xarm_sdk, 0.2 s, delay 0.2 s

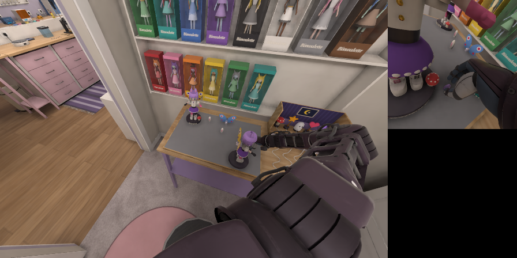R 312 -523 840, 3 24 -97, 99 -13 0, 19, tips 13 24 104, 20 56 106, 5 56 105, -8 34 55, -18 33 50. Base. Head -31 49. Camera 116 -44 1492, 56 -33 -76, -51 -86 0
arm.set_servo_cartesian([312.3, -523.1, 839.7, 179.9, -14.1, 82.7])
arm.set_gripper_position(201)
arm.move_thumb(12.8, 24.1, 104.4)
arm.move_index(19.8, 55.8, 105.6)
arm.move_middle(5.2, 55.6, 105.2)
arm.move_ring(-8.2, 33.8, 54.8)
arm.move_little(-18.0, 32.8, 49.9)
base.move(0.0, 0.0, 0.0)
head.move(-30.6, 49.3)

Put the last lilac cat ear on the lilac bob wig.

arm.set_servo_cartesian([312.4, -522.9, 828.7, 179.9, -14.0, 82.7])
arm.set_gripper_position(197)
arm.move_thumb(12.8, 23.1, 104.4)
arm.move_index(19.8, 54.8, 105.6)
arm.move_middle(5.2, 54.6, 105.2)
arm.move_ring(-8.9, 33.3, 55.4)
arm.move_little(-17.0, 32.8, 49.9)
base.move(-0.1, 0.0, 0.0)
head.move(-30.8, 49.3)
